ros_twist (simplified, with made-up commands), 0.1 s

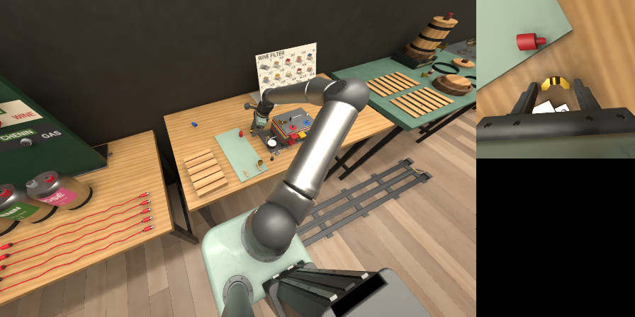R 543 -220 15, 10 25 -96, 92 -39 0, 59. Base. Camera -3 121 677, 51 -23 -83, -41 -91 0

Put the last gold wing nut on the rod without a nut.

twist: {linear: {x: 0.000, y: 0.000, z: 0.000}, angular: {x: 0.00, y: 0.00, z: 0.00}}
gripper: {position: 0.053}
cmd_vel: {linear: {x: 0.000, y: 0.000}, angular: {z: 0.00}}
